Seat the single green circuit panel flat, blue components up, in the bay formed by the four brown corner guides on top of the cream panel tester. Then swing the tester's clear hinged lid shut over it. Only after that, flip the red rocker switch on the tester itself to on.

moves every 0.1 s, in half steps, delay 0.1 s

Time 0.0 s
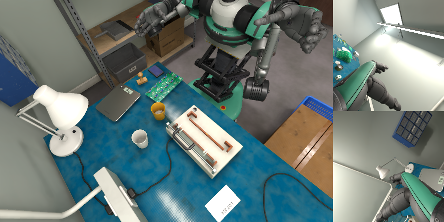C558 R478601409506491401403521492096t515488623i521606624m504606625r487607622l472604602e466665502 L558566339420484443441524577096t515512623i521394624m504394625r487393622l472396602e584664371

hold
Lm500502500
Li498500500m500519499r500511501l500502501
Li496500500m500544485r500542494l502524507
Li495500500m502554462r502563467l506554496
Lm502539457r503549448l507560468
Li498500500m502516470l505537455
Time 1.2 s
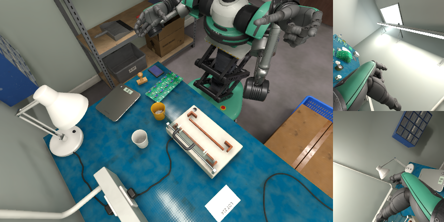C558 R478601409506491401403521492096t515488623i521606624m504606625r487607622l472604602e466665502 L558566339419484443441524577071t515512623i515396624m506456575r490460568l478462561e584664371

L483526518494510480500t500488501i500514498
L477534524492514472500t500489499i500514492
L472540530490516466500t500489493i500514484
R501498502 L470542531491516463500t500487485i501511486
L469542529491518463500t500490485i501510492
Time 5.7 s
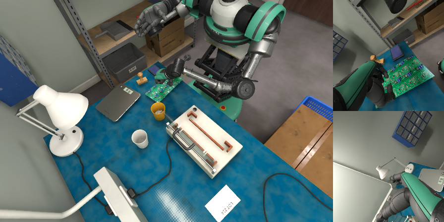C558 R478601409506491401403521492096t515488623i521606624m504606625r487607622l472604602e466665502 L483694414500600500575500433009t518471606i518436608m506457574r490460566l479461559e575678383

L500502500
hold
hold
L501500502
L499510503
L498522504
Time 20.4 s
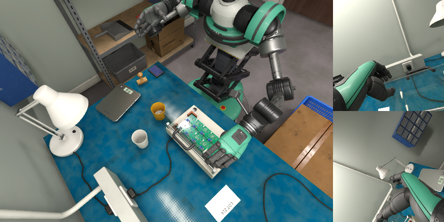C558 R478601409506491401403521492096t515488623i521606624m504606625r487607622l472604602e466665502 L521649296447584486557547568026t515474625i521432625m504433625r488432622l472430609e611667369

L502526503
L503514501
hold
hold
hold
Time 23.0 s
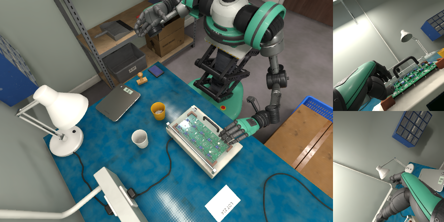C558 R478601409506491401403521492096t515488623i521606624m504606625r487607622l472604602e466665502 L544680324426559470553580526018t515470624i521436626m504436626r488435622l472433610e634699410

L502522503494500502500
L503518501494500502500
L503510501t500501500
L500504500
Li500501499m500501499
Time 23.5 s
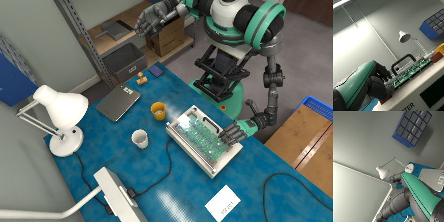C558 R478601409506491401403521492096t515488623i521606624m504606625r487607622l472604602e466665502 L545684325425557467553582523019t515469624i521435626m504435626r488435622l472433610e632701414

hold
L501502502m500502499
L510500508i499502499
L518500517m501503499
L518498529502500499500i500503499
L509498540t500505500i500498500m501499499r500496500l500496500
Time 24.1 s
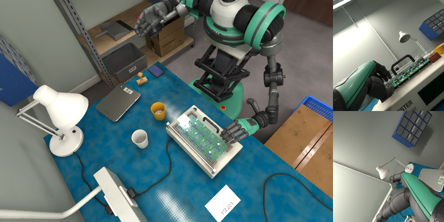C558 R478601409506491401403521492096t515488623i521606624m504606625r487607622l472604602e466665502 L548684328425557467553582523019t515470624i521436625m504435625r488435622l472433610e634701417

L490498551504498495500t500510500i500491500m500492499r500491500l500491500
L471498563505498492500t500510500i500489500m500489499r500491500l500491500
L461496570504498491500i500493500m499492500
L458496572505498492500m499497501
L458496572503496493500
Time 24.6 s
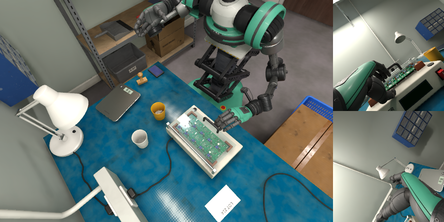C558 R478601409506491401403521492096t515488623i521606624m504606625r487607622l472604602e466665502 L541684344430563467557578527040t515480624i521426625m504425625r488425622l472424610e639700425

L461498572503496493500
L460498571505498492500e471516544
L461500565505498492500t500503500i500497500m500497500r500496500l500496500e464518544
L463504554501498494500t500509500i500491500m500491500r500491500l500491500e477510531
L464510544t500514500i500486500m500486500r500486500l501489500e494504516
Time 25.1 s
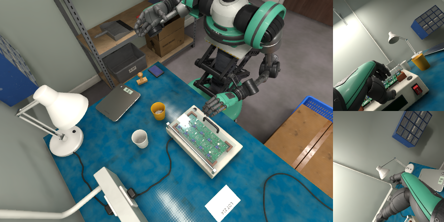C558 R478601409506491401403521492096t515488623i521606624m504606625r487607622l472604602e466665502 L532684360434568467560574531044t515482624i521424625m504423625r488423622l472421610e634703434

L464512537t500517500i500484500m500484500r500484500l501488498e500500504
L467516533502500499500i500489500l501492498e501500502
L472514527l500494498
L479510518e500500500
L488504510e506498491
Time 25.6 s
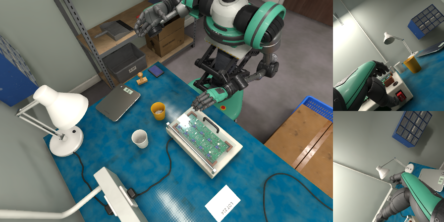C558 R478601409506491401403521492096t515488623i521606624m504606625r487607622l472604602e466665501 L524687369435569467561573531080t515501624i521406625m504406625r488405622l473406607e632704437

L494504506e510496489
Le506498494
L498500501
hold
hold
hold
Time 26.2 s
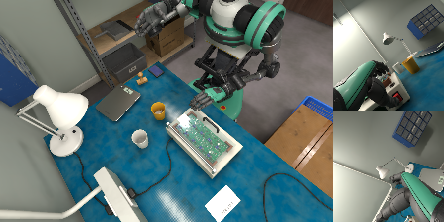C558 R478601409506491401403521492096t515488623i521606624m504606625r487607622l472604602e466665502 L522688370435569467561573531080t515501624i521406625m504406625r488405622l473406607e633704436

L495500496
L491502494501500502500
L489502493502502503500
L490502495
hold
L499500498
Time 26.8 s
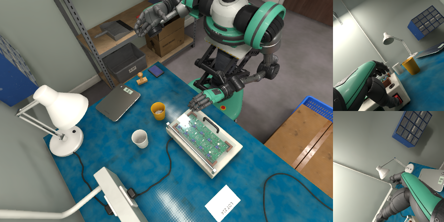C558 R478601409506491401403521492096t515488623i521606624m504606625r487607622l472604602e466665502 L520688369434568469560573531080t515501624i521406625m504406625r488405622l473406607e632704434

Lt500498500i500504500m500503500r500502500l500503501
L499502498t500490501i500505501m500502500r500507500l500504502
hold
Lt500490501i500503500m500503500r500505500l499502500
L497500499r500500499
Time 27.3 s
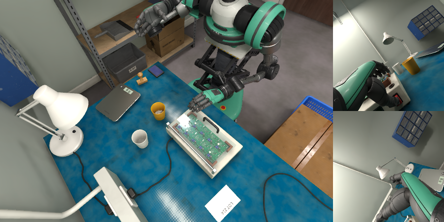C558 R478601409506491401403521492096t515488623i521606624m504606625r487607622l472604602e466665501 L520689368434568469560573531076t515499624i521410626m504406625r488409622l473410609e632704434

L493498497
L491494496r500501500
L490492495r500502501
L490492495t500492500i500502500m500502500l500501501
L487492494r500501500
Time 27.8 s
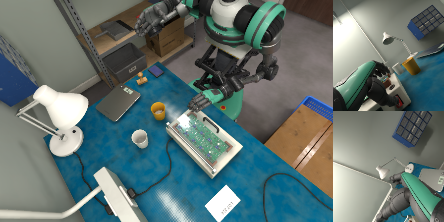C558 R478601409506491401403521492096t515488623i521606624m504606625r487607622l472604602e466665501 L519688368434568469561573531073t515499624i521412625m504409625r488410622l472411609e630705433

L486492492i500501500
L486492492
L483492492t500486501r500501500
Lt500485501
hold
